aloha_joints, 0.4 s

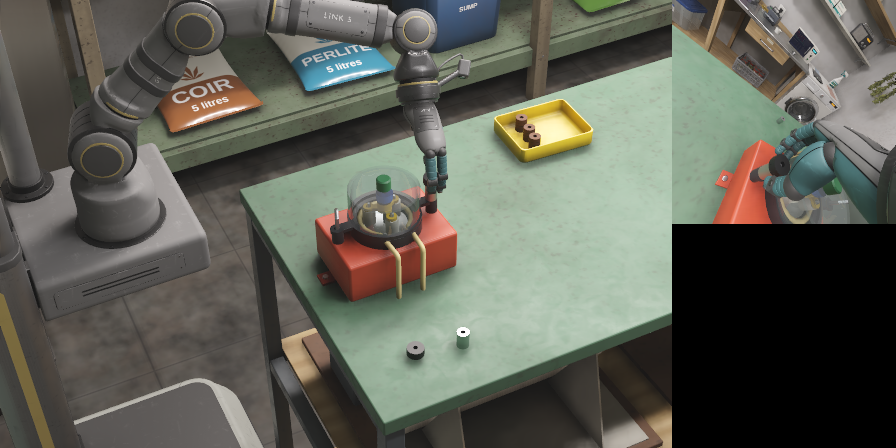R joints 17 33 -8 70 -33 75 93, 483 -288 132, 0 0 -100, -31 -95 0, 30, tips 12 18 104, 20 60 106, 5 61 105. Torso joints 498. Base. Camera -146 -1448 1173, 29 70 -65, 91 -41 -5
[0.299, 0.583, -0.143, 1.227, -0.584, 1.315, 1.619, 0.37, 0.012, 0.018, 0.104, 0.020, 0.060, 0.106, 0.005, 0.061, 0.105, 0.498, 0.000, 0.000, 0.000]

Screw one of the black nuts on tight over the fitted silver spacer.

[0.351, 0.427, -0.098, 1.459, -0.624, 1.025, 1.358, 0.37, 0.012, 0.018, 0.104, 0.020, 0.061, 0.106, 0.005, 0.061, 0.105, 0.498, 0.000, 0.000, 0.000]
